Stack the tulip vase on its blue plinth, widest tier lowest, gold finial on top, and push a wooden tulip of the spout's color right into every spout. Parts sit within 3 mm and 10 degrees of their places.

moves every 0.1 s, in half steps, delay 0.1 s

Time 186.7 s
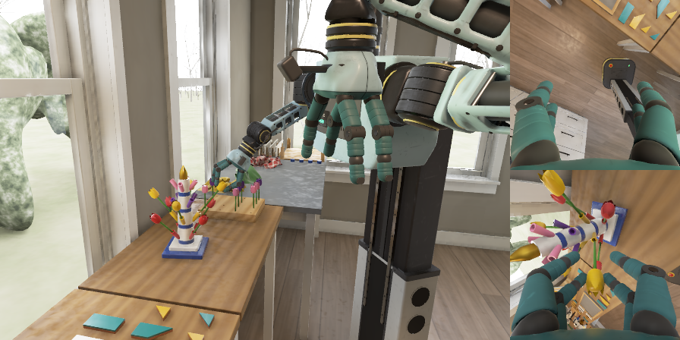C515 R474591533442579478579561509041t519472631i519528631m481519632r481482632e567513575 L530526359500600500470500596112t519566631i519434631m481434631r481566631e592504331

hold
R499500502
R498504503499498502500
R492510502
R487516501
R480522502
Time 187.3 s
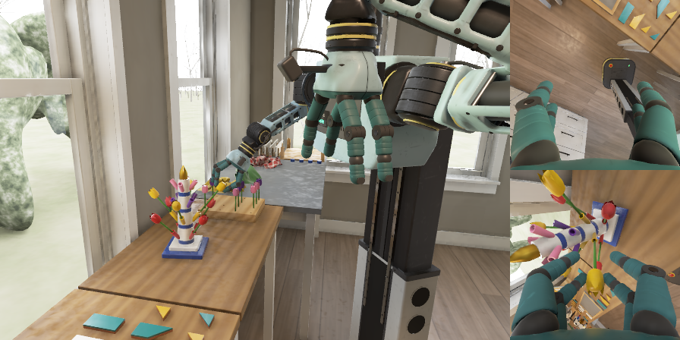C515 R473591534442578478579561509041t519472631i519528631m481519632r481482632e566513575 L530526359500600500470500596112t519566631i519434631m481434631r481566631e592504331

R477528502
R478528501
R483526501
R487518501
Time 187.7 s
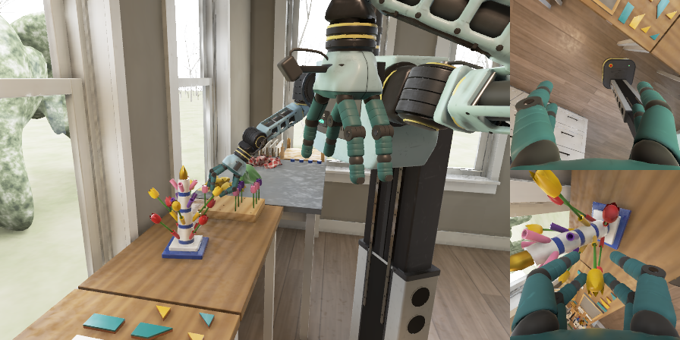C515 R469596534442578477578561509041t519472631i519528631m481519632r481482632e561517576 L530526359500600500470500596112t519566631i519434631m481434631r481566631e592504331

R492512502
hold
R500502500
hold
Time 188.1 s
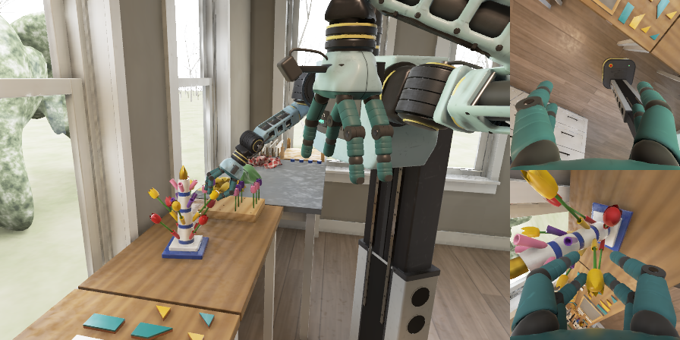C515 R468599534442578477579561509041t519472631i519528631m481519632r481482632e559518577 L530526359500600500470500596112t519566631i519434631m481434631r481566631e592504331

R500500500
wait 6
Rm500513500r500487500
Rm500512500r500488500
Rm500512500r500488500
Rm500507500
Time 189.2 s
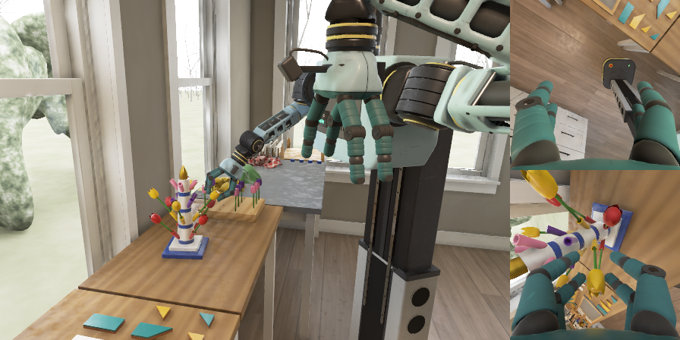C515 R467599534442578477579561509041t519472631i519528631m481525632r481475632e558519577 L530526359500600500470500596112t519566631i519434631m481434631r481566631e592504331

R502500501m500501500r500499500
Rm500498500r500502499
hold
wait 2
R510488499
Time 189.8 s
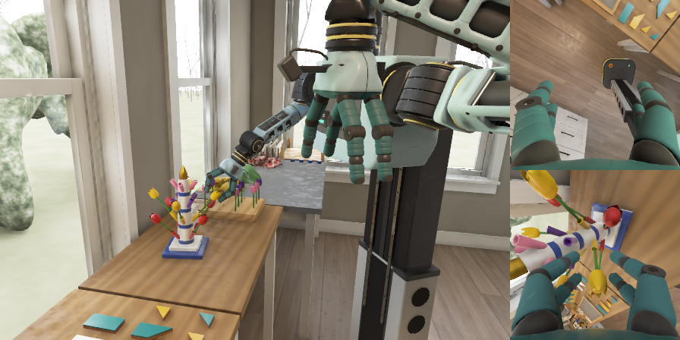C515 R467599534442578478579561509041t519472631i519528631m481529632r481472631e558518577 L530526359500600500470500596112t519566631i519434631m481434631r481566631e592504331

R522474499
R539454498
R553440505499502497500
R556442524498504492500
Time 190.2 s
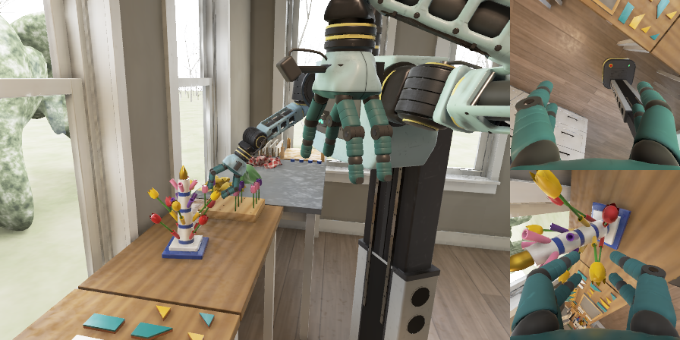C515 R471594534442578478579561509041t519472631i519528631m481529632r481472631e562516576 L529526359500600500470500596112t519566631i519434631m481434631r481566631e592504331

R553452548496508483500
R542472576497512472500
R531488597496516465500e479412496
R522502611498518458500e476446501
